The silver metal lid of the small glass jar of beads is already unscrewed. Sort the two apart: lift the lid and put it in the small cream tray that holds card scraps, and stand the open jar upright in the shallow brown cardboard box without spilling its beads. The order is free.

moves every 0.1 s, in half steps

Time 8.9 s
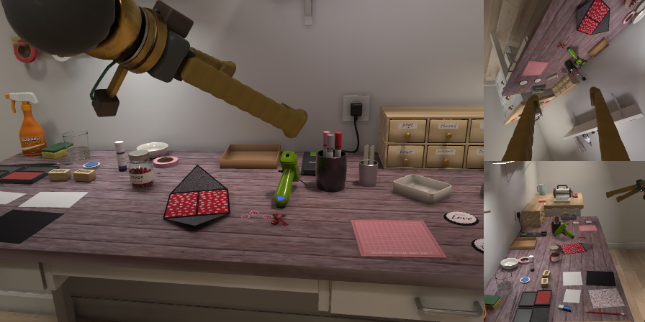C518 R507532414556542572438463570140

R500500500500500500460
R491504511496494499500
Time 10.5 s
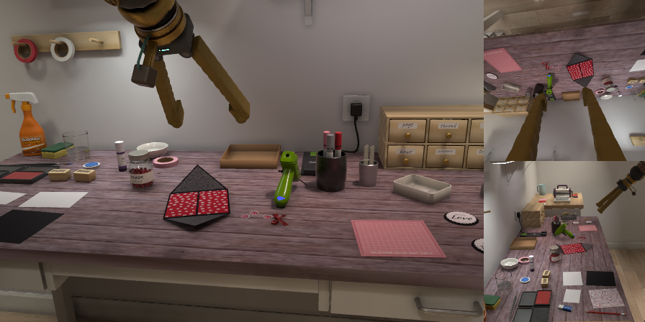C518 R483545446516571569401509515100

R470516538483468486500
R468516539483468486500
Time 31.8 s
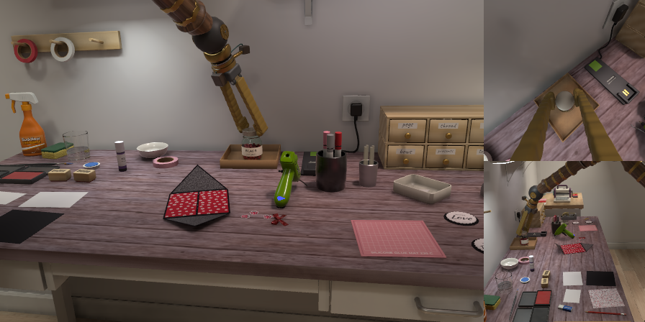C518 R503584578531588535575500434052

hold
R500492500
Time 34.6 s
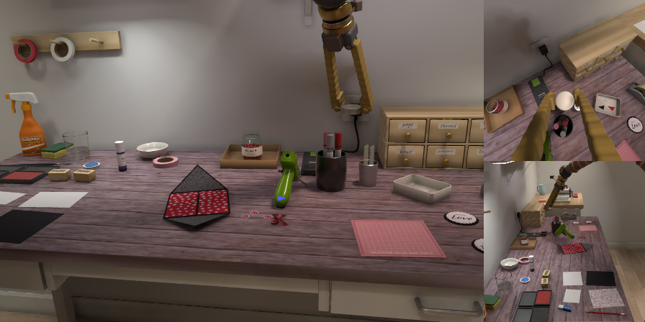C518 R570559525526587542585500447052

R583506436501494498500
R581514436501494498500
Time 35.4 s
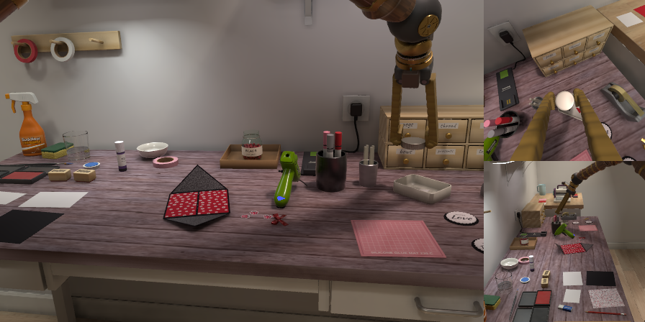C518 R599576502523586546589500454052

R529568477
R520552482
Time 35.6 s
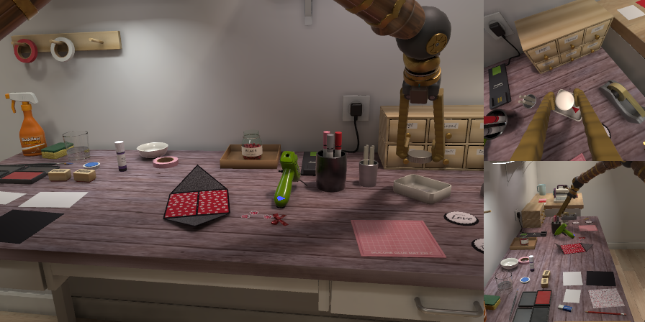C518 R603585499523586546589500455052

R515536487
R509516495500500500500
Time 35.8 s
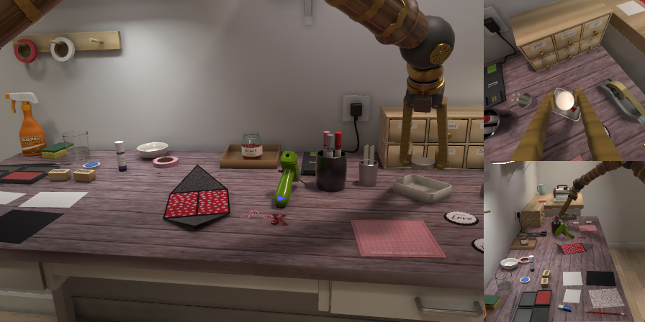C518 R605588498523586546589500455052

R502506499
hold
hold
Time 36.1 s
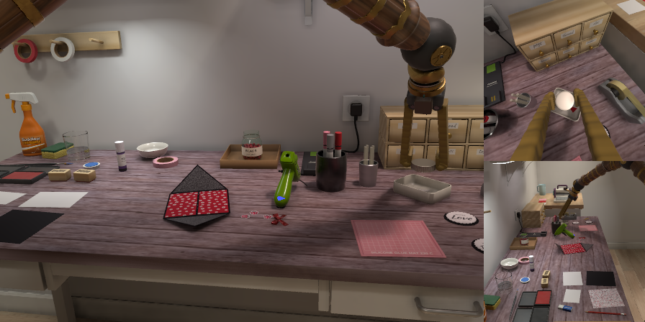C518 R605589498523586546589500455052

R500514500
R500530500
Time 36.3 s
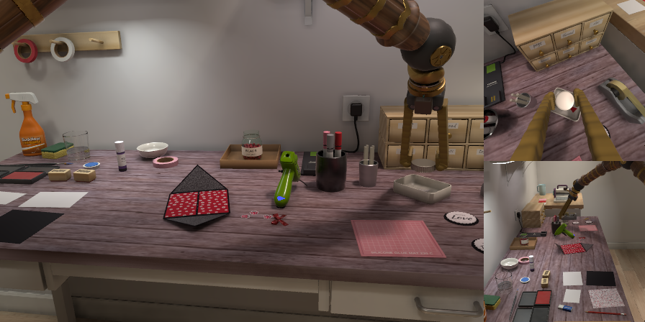C518 R605590498523586546589500455052

R498544501
R498544499
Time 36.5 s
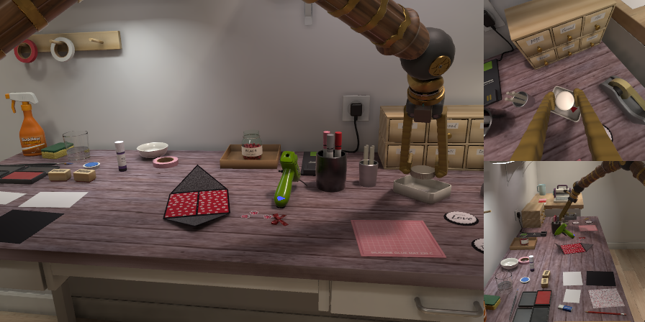C518 R605594498523586546589500455052

R498536501
R500526500
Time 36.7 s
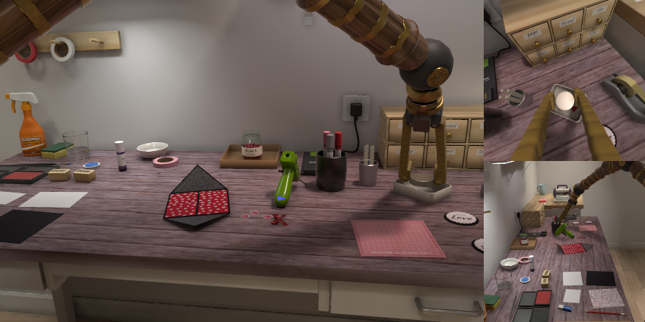C518 R604599498523586546589500455052

R500518500
R499512498500500500510
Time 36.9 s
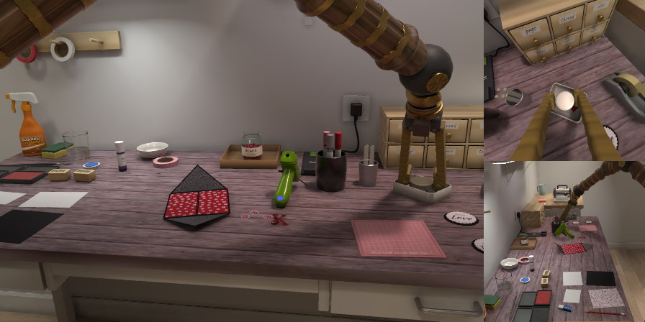C518 R605601498523586546589500455052

R500504500500500500507
hold
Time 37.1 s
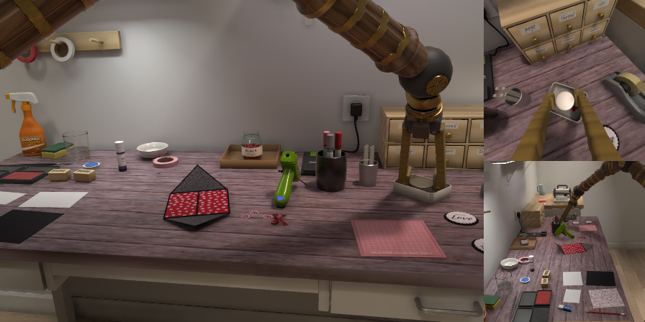C518 R604601498523586546589500455052

R500500500
hold
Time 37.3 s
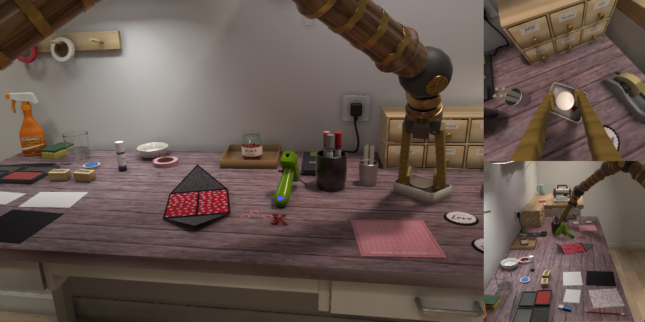C518 R605601498523586546589500455053

hold
hold
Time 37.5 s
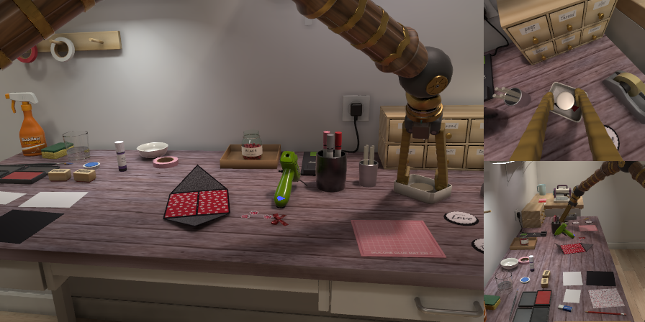C518 R605602498523586546589500455059

hold
R499482498
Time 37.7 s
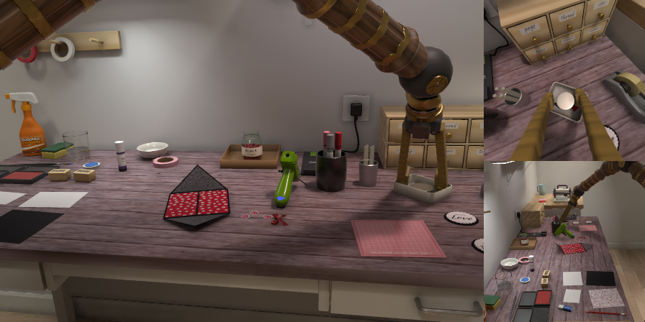C518 R604601498523586546589500455059

R497464497
R496446493
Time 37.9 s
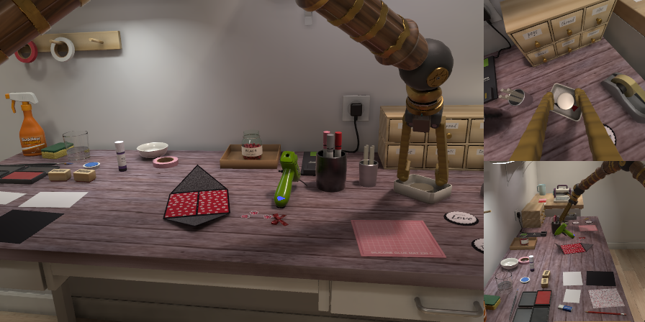C518 R604597497523586546589500455059

R492438488500500500531
R489428476
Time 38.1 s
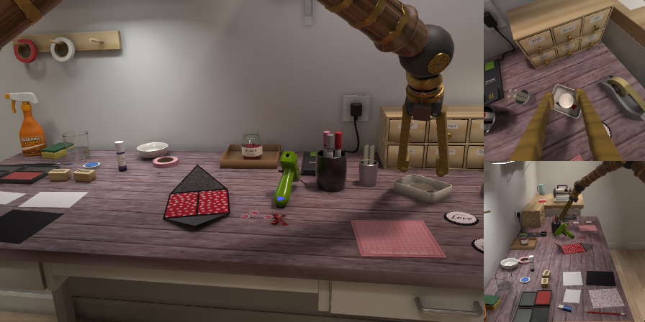C518 R603589496523586546589500455059

R484428465
R480434460
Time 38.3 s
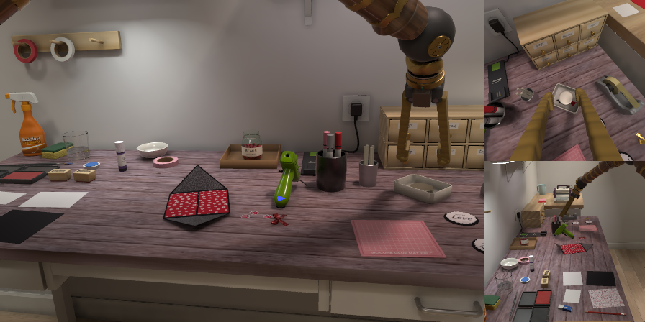C518 R601582492523585546589500455066

R480442462
R485454469
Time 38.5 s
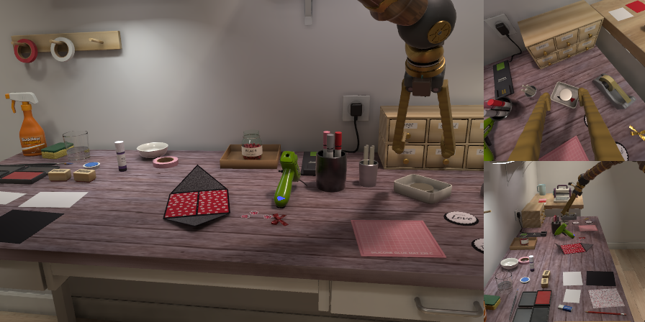C518 R599576488523585547589500455082

R489464476
R494480487
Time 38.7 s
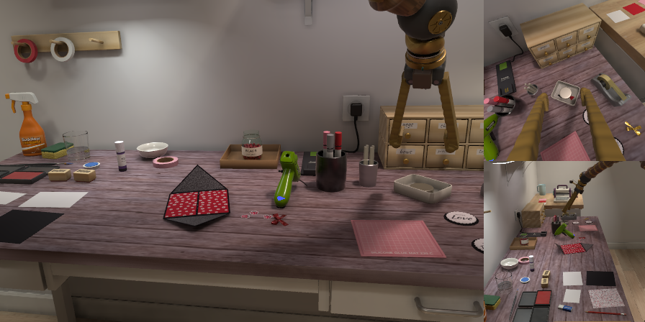C518 R599574486523585547589500455090

hold
hold
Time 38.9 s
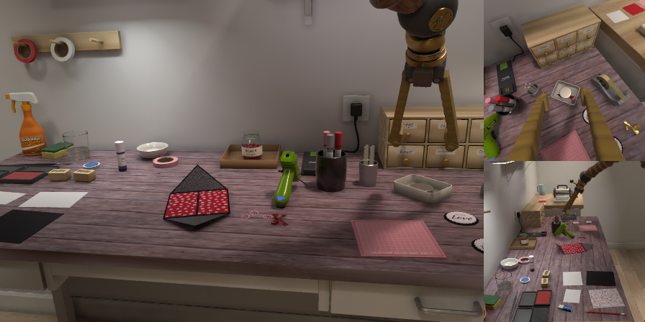C518 R598573485523586546589500455090

hold
hold
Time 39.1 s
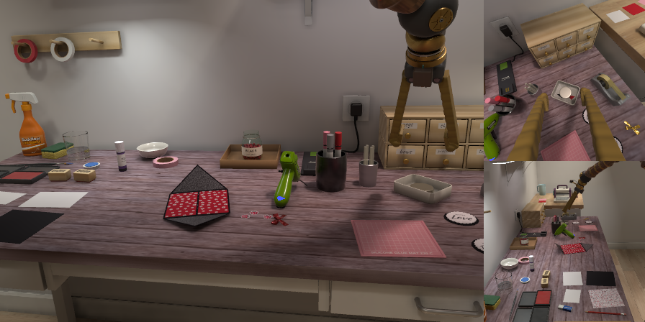C518 R598573485523586546589500455090

hold
hold
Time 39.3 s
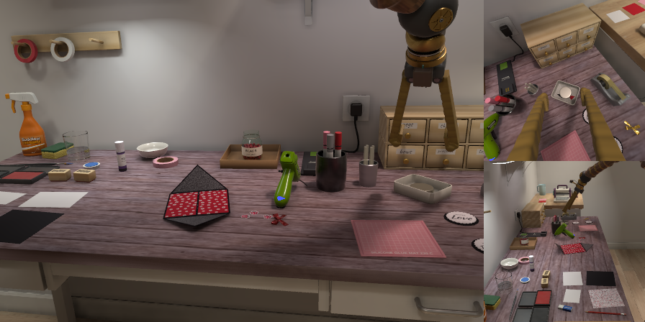C518 R598573485523586546589500455090

hold
hold
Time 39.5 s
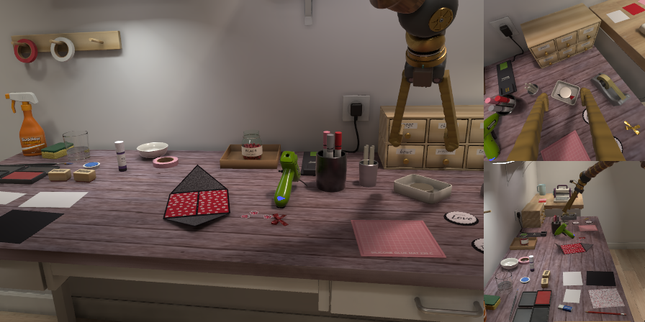C518 R598573485523586546589500455090

done
